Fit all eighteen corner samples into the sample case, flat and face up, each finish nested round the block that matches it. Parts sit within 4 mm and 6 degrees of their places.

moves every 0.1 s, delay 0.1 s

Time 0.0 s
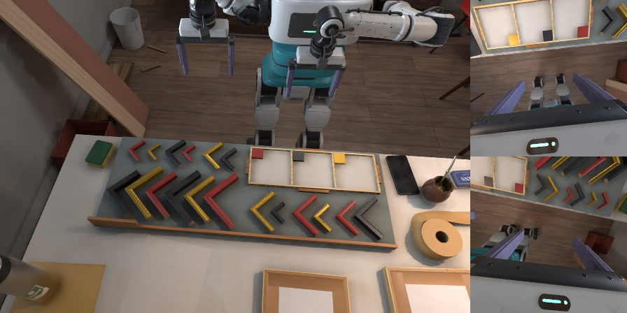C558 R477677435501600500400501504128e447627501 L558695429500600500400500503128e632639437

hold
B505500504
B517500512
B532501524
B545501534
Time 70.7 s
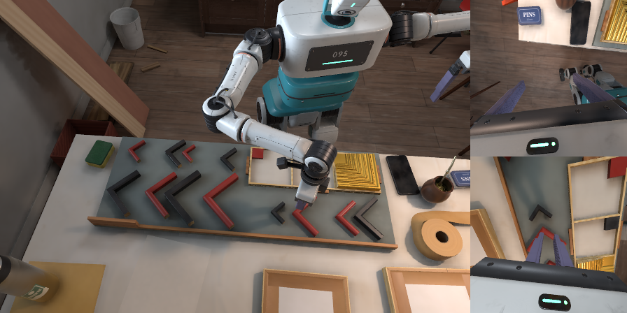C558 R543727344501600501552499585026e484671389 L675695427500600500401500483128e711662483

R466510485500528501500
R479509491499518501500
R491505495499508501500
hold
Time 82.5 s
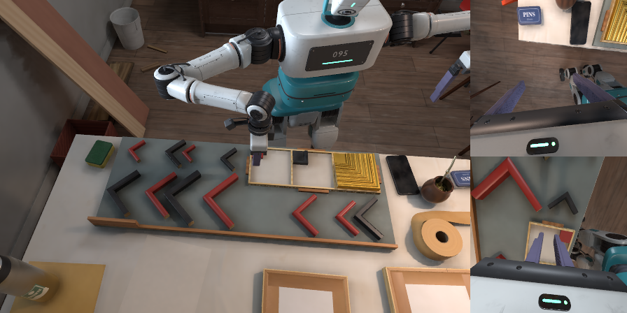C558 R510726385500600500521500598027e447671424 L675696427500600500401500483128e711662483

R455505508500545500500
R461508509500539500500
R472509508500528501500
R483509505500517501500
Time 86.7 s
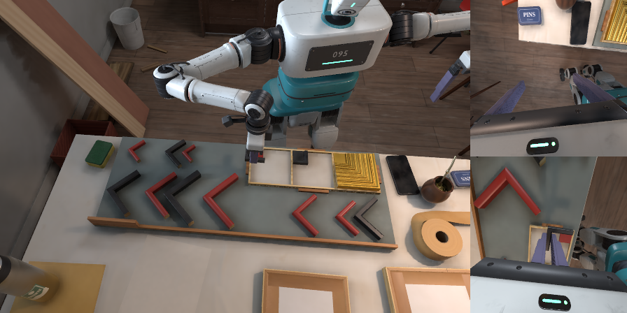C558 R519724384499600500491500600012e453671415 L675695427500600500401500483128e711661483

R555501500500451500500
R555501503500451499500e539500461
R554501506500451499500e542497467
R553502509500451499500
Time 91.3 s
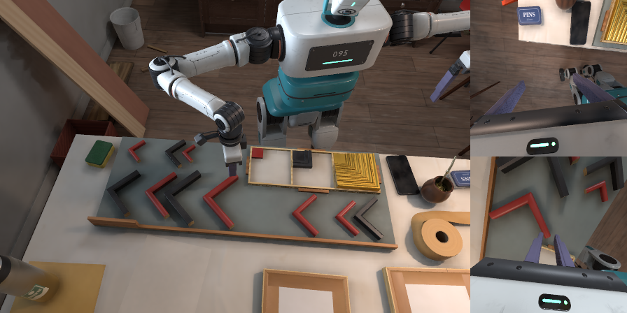C558 R488726376501600500497500600029e441671438 L675695427500600500401500483128e711661483

R438500517500533500500e489497545
R439501521501533501500e493499544
R441502524501532501500e496498542
R447505526500530501500e499497539
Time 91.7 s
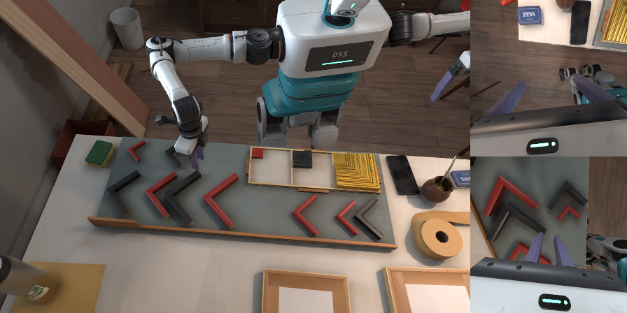C558 R460726384501600500547500588029e438670458 L675695427500600500401500483128e711662483

R455509525500526501500e501498534
R468510519500519501500e502498524
R481509512500511500500e501500515
R492505506500505500500
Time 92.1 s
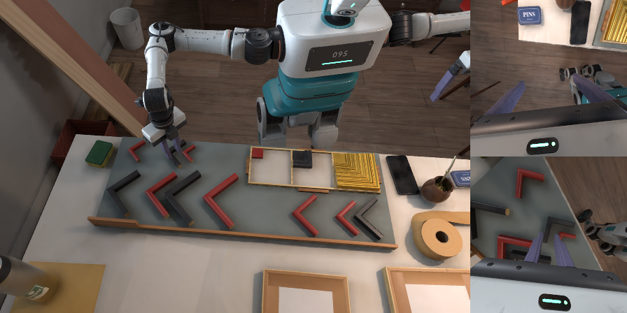C558 R443730394501600500574500567029e438670469 L675696427500600500401500483128e711662483

hold
hold
hold
hold
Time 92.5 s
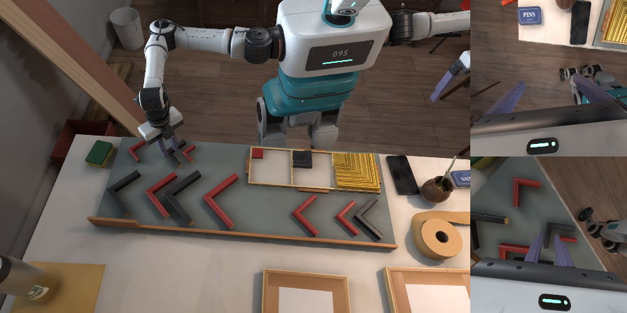C558 R442731395501600500576500565029e439669470 L675696427500600500401500483128e711661483

R499511500
R499521499500500501500
R499519499
R500510500
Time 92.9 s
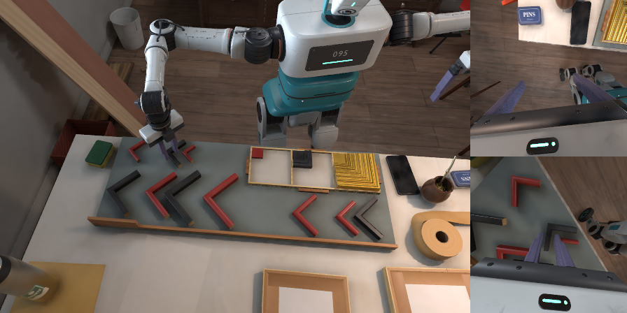C558 R442736394500600500576500565029e439669470 L675695427500600500401500483128e711661483

R500504500
R500501500
hold
hold
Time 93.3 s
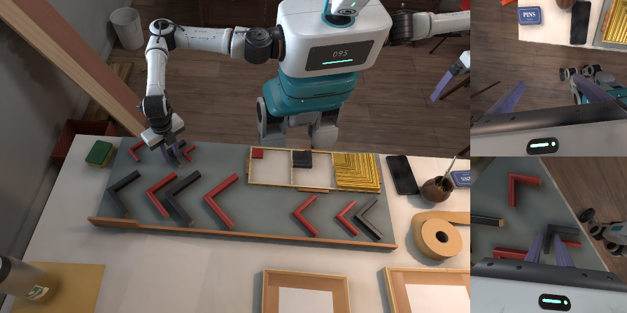C558 R442738394500600500576500565029e439669470 L675695427500600500401500483128e711661483

R500499500500500500481
hold
hold
hold
hold
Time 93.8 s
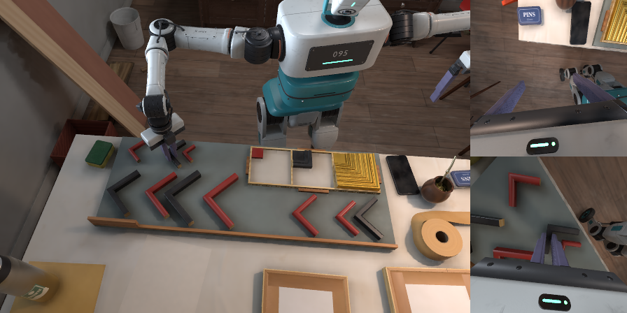C558 R442738394500600500576500565014e439669470 L675695427500600500401500483128e711661483

hold
R500500500500500500496
R500500500500500500505
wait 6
R500488500
R502476499500499500500
R508471496501495500500
R517473491501490500500
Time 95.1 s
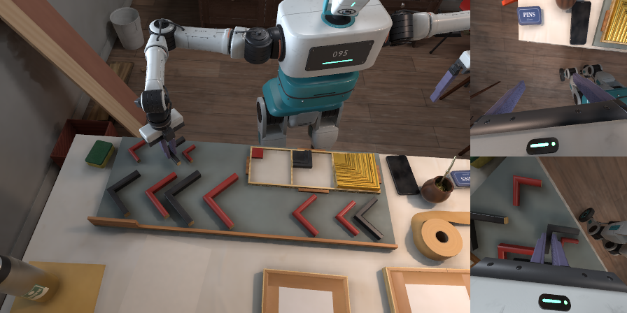C558 R443729394500600500574500568014e438669468 L675695427500600500401500483128e711661483

R531481485500483500500
R543489480500476500500
R553495478501470500500
R559499477501467500500
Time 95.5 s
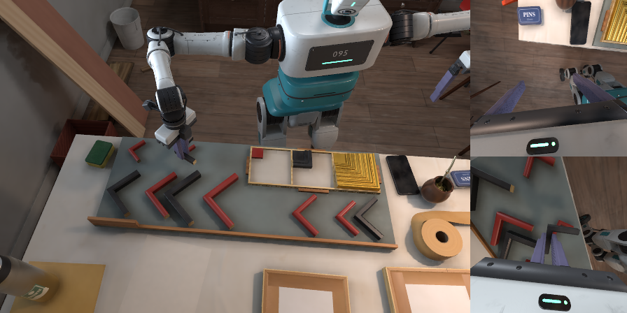C558 R461723386499600500546500589014e438669456 L675695427500600500401500483128e711661483

R562501480500467499500
R563501483500467499500
R564500487500467499500
R565500489500467499500
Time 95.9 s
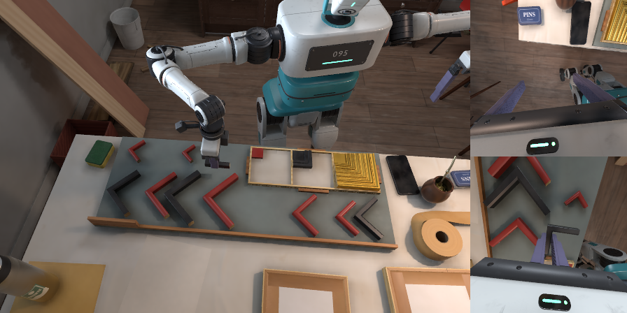C558 R489724378499600500497500600014e442671435 L675695427500600500401500483128e711661483

R565500493500467499500e522502451 Le500501500
R564500496500467499500e526500452
R564500499500467499500e531500453
R564501503500467499500e535501455
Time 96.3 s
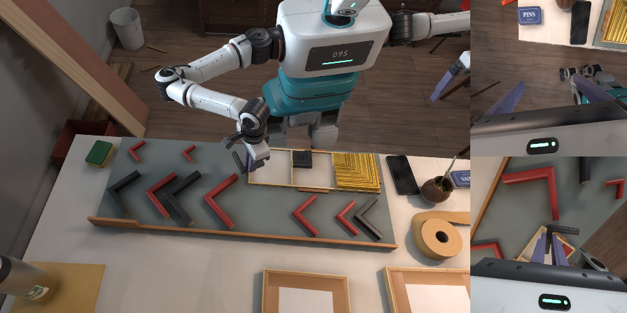C558 R517724376499600500448499585014e454672413 L675695427500600500401500483128e711661483

R564500506500467499500e540500457
R563500508500467499500e544500460
R562501511500467499500e547499464
R559502514500468499500
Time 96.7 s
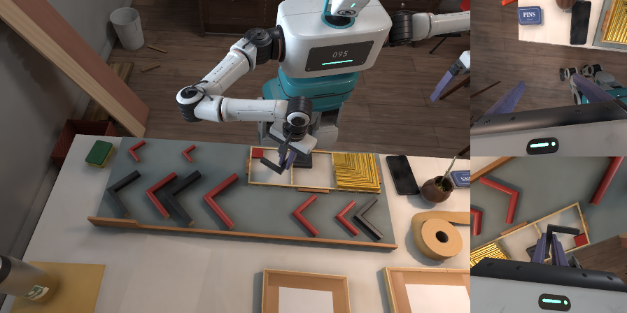C558 R545724380499600500413499549014e474672395 L675695427500600500401500483128e711662483

R553505515500471499500
R545509515500474499500
R532510511500481499500
R519509507500489499500
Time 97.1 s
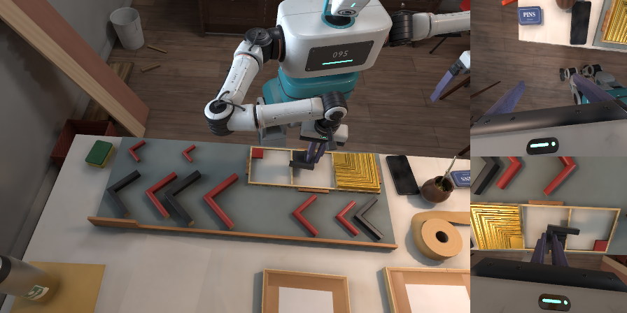C558 R565727386499600500401499512014e491674386 L675695427500600500401500483128e711662483

R509505503500495500500
R502501501500498500500
R500500500
hold
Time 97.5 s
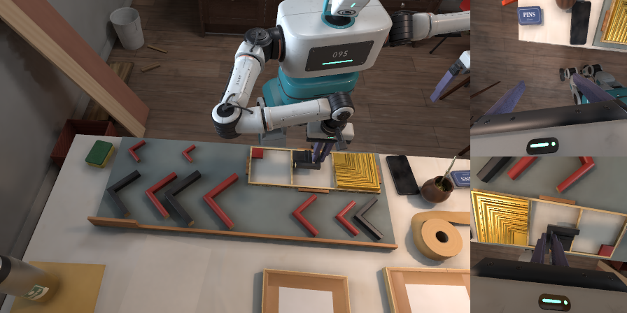C558 R567729387500600500400500507014e493674386 L675695427500600500401500483128e711662483

hold
R500508501
R499515501
R499516501500501499500
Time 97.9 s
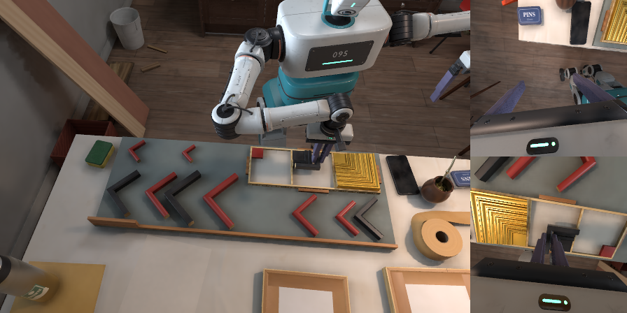C558 R567732387499600500400499507014e493676386 L675695427500600500401500483128e711662483

R499512501
R497507503500500500500
R497502504
R497501503
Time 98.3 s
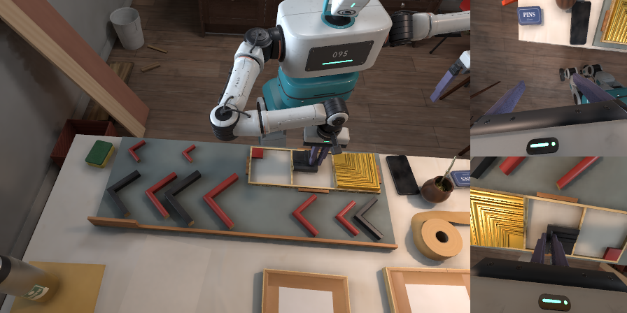C558 R566735388500600500400500508014e491678387 L675695427500600500401500483128e711662483

hold
hold
R499501501500500501513
hold
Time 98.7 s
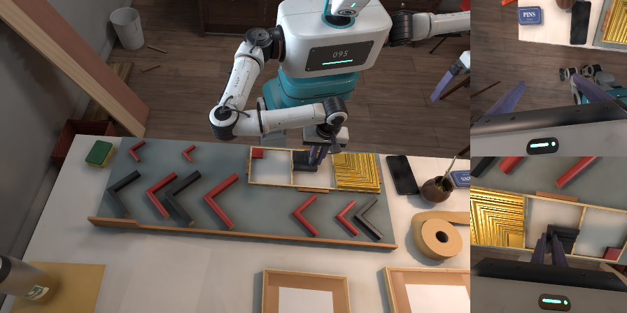C558 R566735388500600500400500508014e491678387 L675695427500600500401500483128e711662483

hold
R499501501501500500500
hold
hold
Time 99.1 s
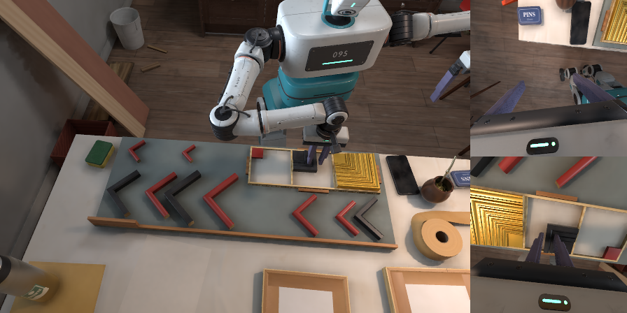C558 R566735389500600500400500508027e491678387 L675695427500600500401500483128e711662483

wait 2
R499493500500500500503
R499485500500501500500
R502480497500507500500
R505481495500515500500
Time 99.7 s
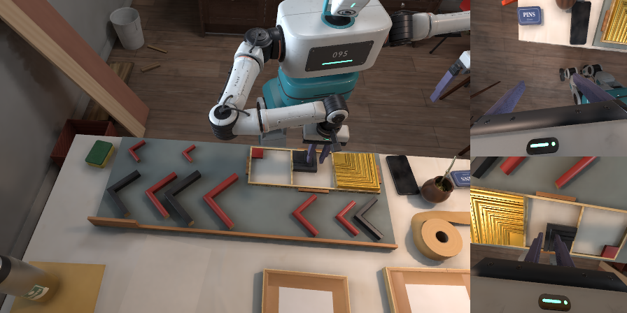C558 R566731388500600500400500510030e492675386 L675695427500600500401500483128e711662483

R509486490500527500500
R512492485500537500500
R514496482500544500500
R515499481500548500500
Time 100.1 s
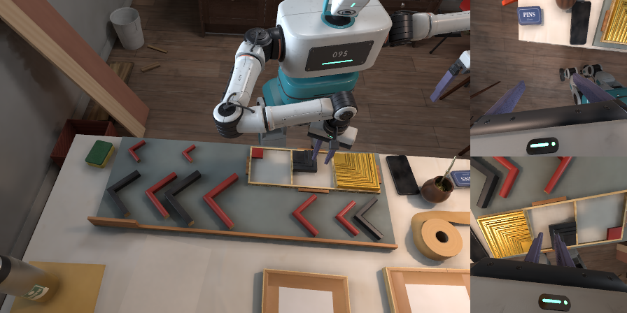C558 R570726383500600500415500553030e497673385 L675695427500600500401500483128e711662483

R515500481500550500500
R515500481499550500500
R516500481499550499500
R516500481499551499500
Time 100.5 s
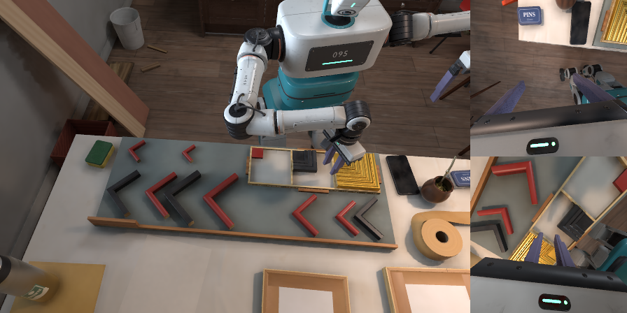C558 R577726375500600500475500597030e504672383 L675695427500600500401500483128e711662483

R515500480499551500500
R515500480500550500500
R515501481500550499500
R516501481499550500500
